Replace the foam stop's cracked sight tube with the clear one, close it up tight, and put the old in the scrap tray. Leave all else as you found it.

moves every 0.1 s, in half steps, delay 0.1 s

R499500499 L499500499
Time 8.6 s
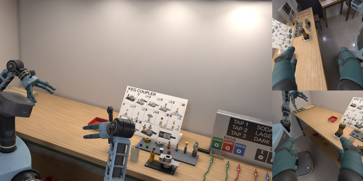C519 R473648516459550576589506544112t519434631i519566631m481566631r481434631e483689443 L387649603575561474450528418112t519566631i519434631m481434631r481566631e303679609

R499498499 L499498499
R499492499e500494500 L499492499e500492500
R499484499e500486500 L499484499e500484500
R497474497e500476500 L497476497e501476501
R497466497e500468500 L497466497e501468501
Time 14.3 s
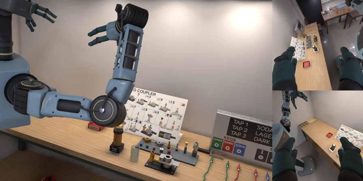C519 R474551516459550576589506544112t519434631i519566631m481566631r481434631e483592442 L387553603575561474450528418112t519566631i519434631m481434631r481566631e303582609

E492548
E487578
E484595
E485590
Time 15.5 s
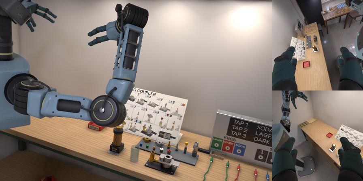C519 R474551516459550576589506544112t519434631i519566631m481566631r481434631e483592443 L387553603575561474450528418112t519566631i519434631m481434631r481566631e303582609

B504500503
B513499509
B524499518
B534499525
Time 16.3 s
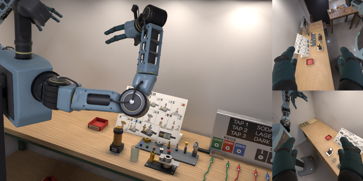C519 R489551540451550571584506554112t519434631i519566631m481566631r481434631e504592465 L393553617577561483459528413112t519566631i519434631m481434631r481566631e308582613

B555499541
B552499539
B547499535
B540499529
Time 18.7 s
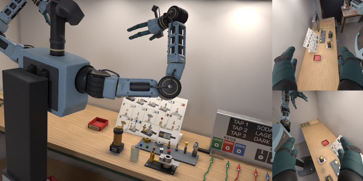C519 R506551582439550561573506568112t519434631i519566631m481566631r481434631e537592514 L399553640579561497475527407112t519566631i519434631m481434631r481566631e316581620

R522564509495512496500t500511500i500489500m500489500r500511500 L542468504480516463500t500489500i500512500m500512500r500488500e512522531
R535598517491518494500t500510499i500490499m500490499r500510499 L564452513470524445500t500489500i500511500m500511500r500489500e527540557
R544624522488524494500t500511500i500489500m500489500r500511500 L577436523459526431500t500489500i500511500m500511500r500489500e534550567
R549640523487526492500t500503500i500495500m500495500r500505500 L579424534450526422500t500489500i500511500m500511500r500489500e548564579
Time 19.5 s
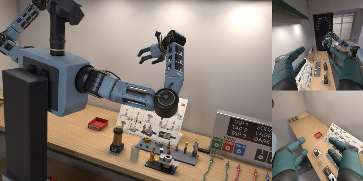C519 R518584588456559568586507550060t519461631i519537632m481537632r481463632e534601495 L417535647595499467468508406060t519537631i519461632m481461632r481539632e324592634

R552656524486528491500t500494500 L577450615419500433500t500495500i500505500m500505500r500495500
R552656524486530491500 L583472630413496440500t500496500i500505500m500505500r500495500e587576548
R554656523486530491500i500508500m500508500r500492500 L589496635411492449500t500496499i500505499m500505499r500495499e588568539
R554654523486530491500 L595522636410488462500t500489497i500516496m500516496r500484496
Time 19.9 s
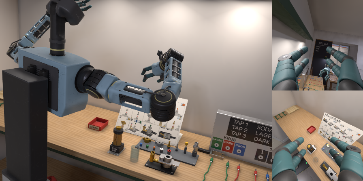C519 R527608592468565569593506537069t519457631i519542631m481542631r481458631e530599485 L429526665586455476464480409045t519530631i519468632m481468632r481532632e338605644

R554654523487530489500 L600544630411486474500t500497499i500505499m500505499r500495499
R552654524487530489500 L608566619415486483500t500502500i500499500m500499500r500501500
R552652524487528489500 L611584604420488492500
R549644523488528491500 L615600589424488498500t500504501
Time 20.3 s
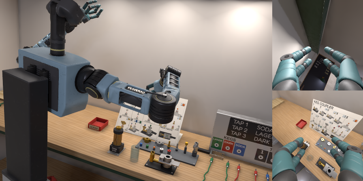C519 R537634597484572567598504520072t519456631i519544631m481544631r481456631e529603485 L446534688579439509464443426037t519527630i519474630m481474630r481526630e352614649

R543626521488524491500 L615610572428490506500
R532602516491520494500 L616620556432490513500
R523572511494516495500 L616626539437492519500
R512542506 L612632524441494524500
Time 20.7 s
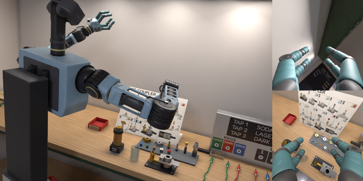C519 R542651599492576565599501510072t519456631i519544631m481544631r481456631e530609488 L462549698579448531469421447040t519529631i519472631m481472631r481528631e358616650

L609636509445494526500e538474514
R500506500 L606640496447496529500e542474514
L604642483450498534500e547472513
L602642470453500537500
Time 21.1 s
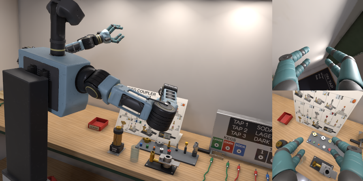C519 R544655600496576564600500507072t519456631i519544631m481544631r481456631e530612489 L479570700584469545481406471041t519529631i519472631m481472631r481528631e364612652

L597642456457502539500
L590642444460504540500
L583640434461506541500
L576640424463508544500
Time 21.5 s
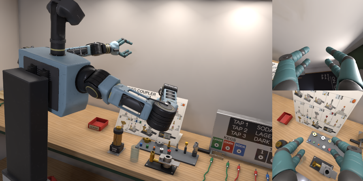C519 R544655600496577564600500506072t519456631i519544631m481544631r481456631e530612489 L495592694588496548499400494041t519529631i519472631m481472631r481528631e371609654

L570638416466508545500
L563636407468510548500
L554632398471512549500
L545628390472514550500
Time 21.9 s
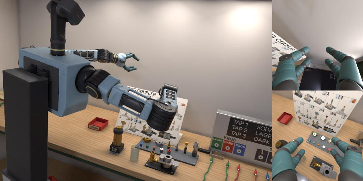C519 R544655600496577564600500506072t519456631i519544631m481544631r481456631e530612489 L506614682587525543522403511041t519529631i519472631m481472631r481528631e380606654

L536626384475516551500
L528622375476518552500
L518618373477518554500
L509614367480520554500
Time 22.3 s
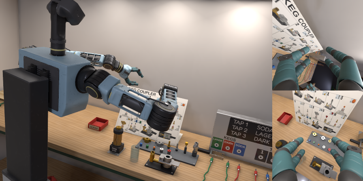C519 R544655600496576564600500506072t519456631i519544631m481544631r481456631e530612489 L512634664580552531548415521041t519529631i519472631m481472631r481528631e390604653

L498610362481522556500
L487606358484524559500
L476600356485528561500
L467592353488530561500
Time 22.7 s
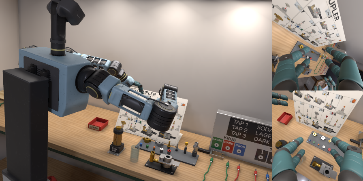C519 R544655600496577564600500506072t519456631i519544631m481544631r481456631e530612489 L513652643563575517572434521041t519529631i519472631m481472631r481528631e401604649

L454586353490532564500
L443578351493534565500
L433568355494536566500
L426556366497536564500
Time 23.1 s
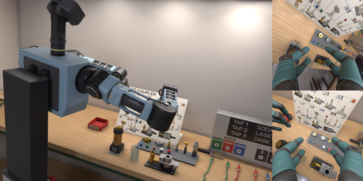C519 R544655600496576564600500506072t519456631i519544631m481544631r481456631e530612489 L506666621537593504592463510041t519529631i519472631m481472631r481528631e411605643

L426544383499534560500
L433532405501530552500
L446520430501524539500
L465510459501514524500
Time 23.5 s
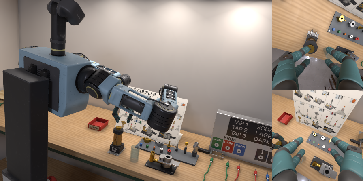C519 R544655600496576564600500506072t519456631i519544631m481544631r481456631e530612490 L495673603508600500599492493041t519529631i519472631m481472631r481528631e421607636

hold
hold
hold
hold
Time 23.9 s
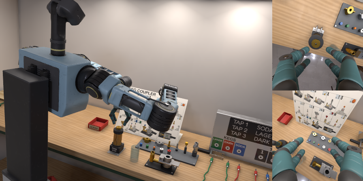C519 R544655600496576564600500506072t519456631i519544631m481544631r481456631e530612490 L492674599500600500599500489041t519529631i519472631m481472631r481528631e423607633

hold
L497498500
hold
R494496499 L494498499
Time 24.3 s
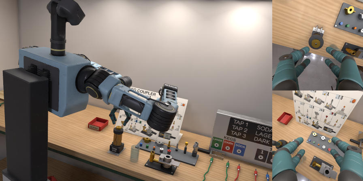C519 R544655600496576564600500506072t519456631i519544631m481544631r481456631e530612490 L492674599500600500599500489041t519529631i519472631m481472631r481528631e423607633

hold
hold
hold
R496498498
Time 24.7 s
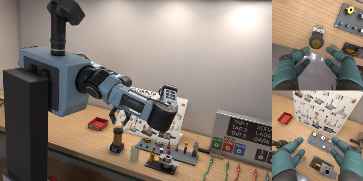C519 R544654600496576564600500506072t519456631i519544631m481544631r481456631e530612489 L491674599500600500599500489041t519529631i519472631m481472631r481528631e423607633

hold
hold
L492522503
L489542505
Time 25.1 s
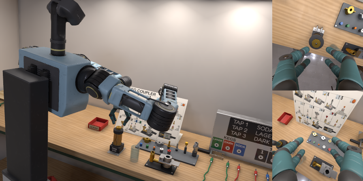C519 R544654600496576564600500506072t519456631i519544631m481544631r481456631e530611489 L491674599500600500599500489041t519529631i519472631m481472631r481528631e423607633

L489556505
L492552503
L496542501
L494530499
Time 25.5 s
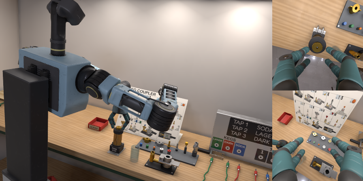C519 R544654600496576564600500506072t519456631i519544631m481544631r481456631e530611489 L490681600500600500599500489041t519529631i519472631m481472631r481528631e423610633

L496518498
L497508500
hold
Lt500494500i500505500m500505500r500495500
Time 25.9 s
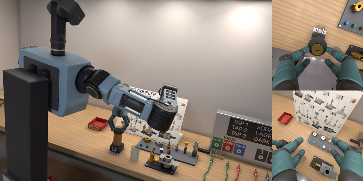C519 R544654600496576564600500506072t519456631i519544631m481544631r481456631e530611489 L490685600500600500599500489041t519529631i519472631m481472631r481528631e423612632

Lt500495499
Lt500483495i500525492m500525492r500475492
Lt500495500i500504500m500504500r500496500
Li500498501m500503501r500497501
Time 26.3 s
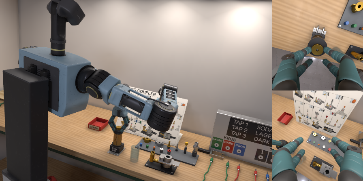C519 R544654600496576564600500506072t519456631i519544631m481544631r481456631e530611489 L490685600500600500599500489024t519520629i519479630m481484629r481516629e423612632

Lt500496500i500510498m500504500r500496500
Lt500480491i500533484m500528486r500472486
Lt500467481i500549465m500544466r500456466
Lt500467479i500549462m500538467r500462467
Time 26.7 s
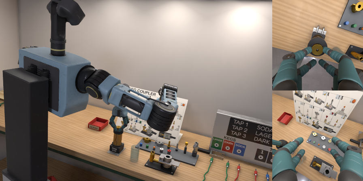C519 R544654600496576564600500506072t519456631i519544631m481544631r481456631e530611489 L490685600500600500599500489023t519519630i519480630m481494626r481506626e423612632

Lt500468482i500547466m500531475r500469475
Lt500471484i500545469m500529478r500471478
Lt500472486i500544471m500528480r500472480
Lt500473486i500543472m500527481r500473481
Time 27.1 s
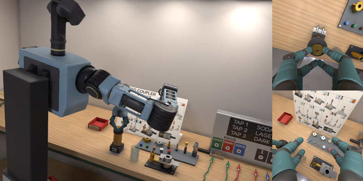C519 R544654600496576564600500506072t519456631i519544631m481544631r481456631e530611489 L490685600500600500599500489022t519518629i519480630m481495626r481505626e423613632

Lt500473487i500543473m500526481r500474481
Lt500474487i500541474m500525482r500475482
Lt500476489i500540477m500523484r500477484
L497498500500490500500i500539478m500522485r500478485
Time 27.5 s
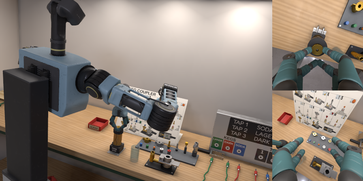C519 R544654600496576564600500506072t519456631i519544631m481544631r481456631e530611489 L490685600500600500599500489022t519518629i519480630m481495626r481505626e423613632

L500498500500478500500t500477490i500538479m500522486r500478486
L503498500500460500500r500479486e508496494
L506500501500444500500t500477490i500537480m500521487r500479487
L508500501502428499500
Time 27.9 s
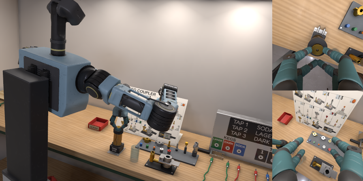C519 R544654600496576564600500506072t519456631i519544631m481544631r481456631e530611489 L491685600499600500600501500022t518518630i519480630m481495626r481505626e423613632

L508498501502418499500t501478491i500536481m500520488r500480488
L510498503500414497500t501479491i500535482m500519488r500481488
L508498504499414498500i500534482
L508500504499424498500t501479491i500533483m500518489r500482489
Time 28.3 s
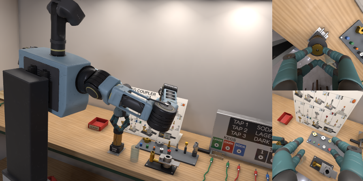C519 R544654600496576564600500506072t519456631i519544631m481544631r481456631e530612489 L493685601500600500589500545022t518519630i519480630m481495626r481505626e424613630

L505500504500438500500
L502500503500460500500t500480492i500532484m500517490r500483490
hold
L497500500500490500500
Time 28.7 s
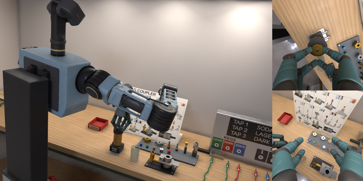C519 R544654600496576564600500506072t519456631i519544631m481544631r481456631e530612489 L494685601500600500575500567022t519519630i519480630m481495626r481505626e424614630

Lm500516490r500484490
hold
hold
L498498501502482499500
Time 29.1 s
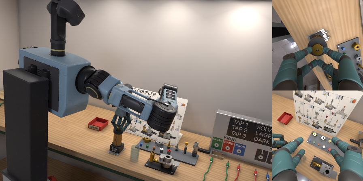C519 R544654600496576564600500506072t519456631i519544631m481544631r481456631e530612489 L494685601499600500573501569022t518519630i519480630m481495626r481505626e424614630

L502498503502462499500
L503498508502430499500
L504500512499402498500e502504496
L505500516499376498500e500504497
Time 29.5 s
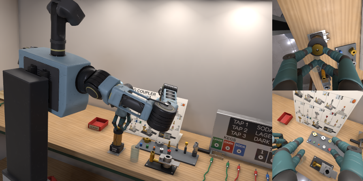C519 R544654600496576564600500506072t519456631i519544631m481544631r481456631e530612489 L495685602500600500557500582022t518519630i519480630m481495626r481505626e424615629

L503500520499358498500
L498498521500348500500t500481492i499531485m500516491r500484491
L494498522500342500500
L488500521500340500500
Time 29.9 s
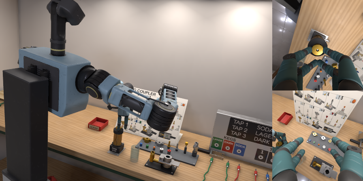C519 R544654600496576564600500506072t519456631i519544631m481544631r481456631e530611489 L495685606500600500477500597022t518519630i519480630m481495627r481505626e423616630

L484500519502340499500e484512512
L480498517502340499500
L477498512502340499500
L476500508500338500500
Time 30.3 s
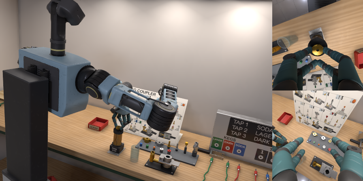C519 R544654600496576564600500506072t519456631i519544631m481544631r481456631e530612489 L493684609500600500413500548022t518519630i519481630m481495627r481505627e420619632

L472500503500338500500
L473500497500338500500e479522508
L474500492500340500500t501479492i499531485m500517490r500483490e479522505
L476500488500340500500i499531485e483524500
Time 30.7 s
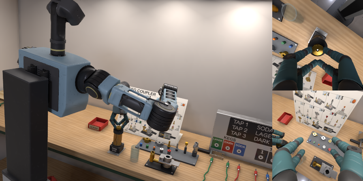C519 R544654600496576564600500506072t519456631i519544631m481544631r481456631e530612489 L489685609500600500406500467022t518519630i519481630m481495627r481505627e417622633

L478500484500340500500i499531485e485528496
L483500480500340500500i499531484
L488500477500338500500t500480492i499531485m500516491r500484491
L492500476500338500500i499530485
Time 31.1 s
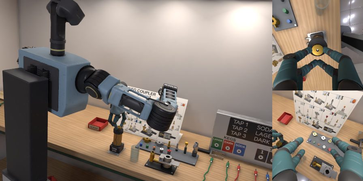C519 R544654600496576564600500506072t519456631i519544631m481544631r481456631e530612489 L487684607500600500452500412022t519519630i519481630m481495627r481505626e415625633

L497498475500340500500t500481492i499530486m500515491r500485491
L502500476500342500500i499530486e506530471
L506500478500348500500i499529486
L509500481502366499500i499530486m500515492r500485492
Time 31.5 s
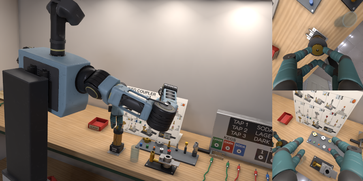C519 R544654600496576564600500506072t519456631i519544631m481544631r481456631e530612489 L486684603500600499533500406022t518519630i519480631m481495627r481505627e414631630

L509500486502392499500t500486495i499523491m500511494r500489494
L506500491500428500500t500495499i500508498m500504498r500496498
Lt500501500i500499500m500499500r500501500
Lt500504500i500497500m500497500r500503500
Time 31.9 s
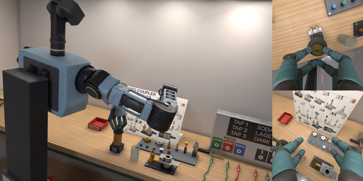C519 R544654600496576564600500506072t519456631i519544631m481544631r481456631e530612489 L488684601500600500578500437024t518519630i519479631m481494627r481506627e415634625

Lt500505500i500496499m500495500r500505500
Lt500511501i500491500m500484503r500516503
Lt500507501i500492500m500483504r500517504
Lt500504500i500496500m500484503r500516503
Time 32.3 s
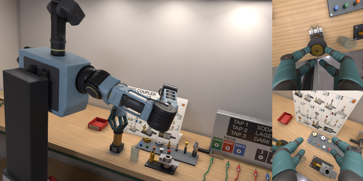C519 R544654600496576564600500506072t519456631i519544631m481544631r481456631e530612489 L488685601500600500580500440038t518527631i519473631m481486628r481515628e415635625

Lm500490502r500510502
Lt500499500i500501500m500494501
L496498501500502500500
L494498502500518500500r500502500
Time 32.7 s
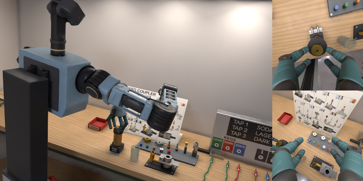C519 R544654600496576564600500506072t519456631i519544631m481544631r481456631e530612489 L488685601500600500580500440042t518529631i519471631m481473631r481527631e415635625

L492498503500538500500
L489498508500570500500e499482518
L488498511502598499500e497474527
L487498517500626500500
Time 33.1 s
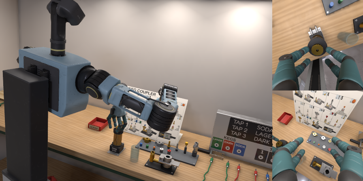C519 R544654600496576564600500506072t519456631i519544631m481544631r481456631e530612489 L487684602500600500565500424041t518528631i519471631m481472631r481528631e415634626

L488500521500642500500
L493500525500654500500
L498500524500658500500
L503498525500662500500e507462520
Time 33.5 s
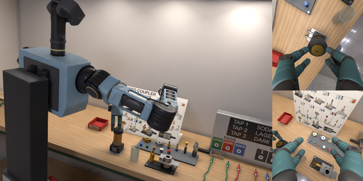C519 R544654600496576564600500506072t519456631i519544631m481544631r481456631e530612489 L486685605500600500487500401041t518528631i519471631m481472631r481528631e414629631

L508498521500662500500e513462515
L513498521500662500500e517462510
L516498515498662501500
L518498511500662500500
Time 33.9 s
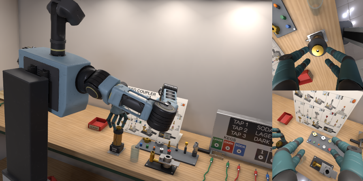C519 R544654600496576564600500506072t519456631i519544631m481544631r481456631e530612489 L488685608500600500424500435041t518528631i519471631m481472631r481528631e415624633

L521498505500662500500
L520498500500662500500
L522498496500662500500
L520498490500664500500e527476485
